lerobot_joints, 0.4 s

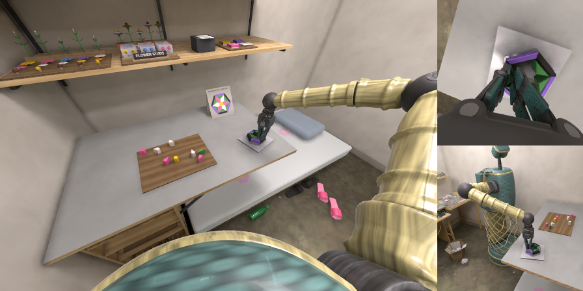R joints 119 52 42 97 -74 -65 -88, 767 -405 66, 1 0 -100, 85 53 1, 12. Torso joints 582. Base. Head -10 44. Camera 131 -16 654, 71 -13 -70, -18 -98 0
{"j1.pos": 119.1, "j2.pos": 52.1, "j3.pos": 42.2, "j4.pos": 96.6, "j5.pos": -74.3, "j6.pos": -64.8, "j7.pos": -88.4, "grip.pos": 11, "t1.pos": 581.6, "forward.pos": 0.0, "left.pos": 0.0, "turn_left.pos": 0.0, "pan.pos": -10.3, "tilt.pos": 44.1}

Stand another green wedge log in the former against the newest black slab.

{"j1.pos": 119.0, "j2.pos": 52.0, "j3.pos": 42.2, "j4.pos": 96.5, "j5.pos": -74.3, "j6.pos": -64.8, "j7.pos": -88.5, "grip.pos": 20, "t1.pos": 581.5, "forward.pos": 0.0, "left.pos": 0.0, "turn_left.pos": 0.0, "pan.pos": -10.3, "tilt.pos": 44.1}
